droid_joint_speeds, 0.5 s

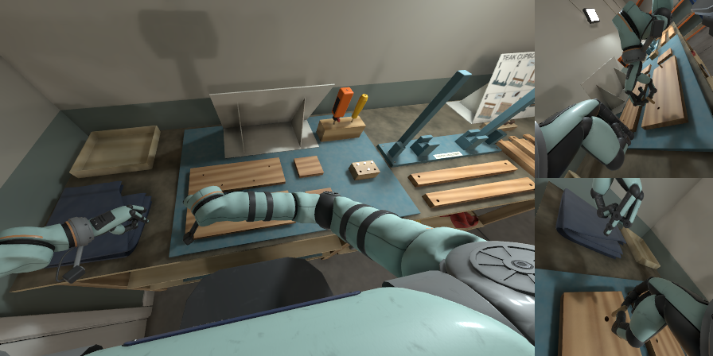R joints 48 4 -65 97 42 -92 75, 357 157 61, 1 3 -100, 77 64 3, 0, tips 15 32 90, 16 49 91, 5 37 56. L joints 42 102 -82 129 45 11 16, 336 288 112, 21 -25 -94, -60 73 -33, 0, tips 18 -37 68, 15 -39 104, 5 -37 62. Torso joints 299. Base. Head -10 52. Camera 101 -10 596, 55 -11 -83, -17 -98 1

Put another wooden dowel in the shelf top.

[0.03, 0.00, -0.03, -0.01, 0.01, 0.01, 0.03, 1.00, 0.000, 0.000, 0.000, 0.000, 0.000, 0.000, 0.000, 0.000, 0.000, 0.00, 0.00, 0.00, 0.00, 0.00, 0.00, 0.00, 1.00, 0.000, 0.000, 0.000, 0.000, 0.000, 0.000, 0.000, 0.000, 0.000, 0.000, 0.000, 0.000, 0.000, 0.00, 0.00]
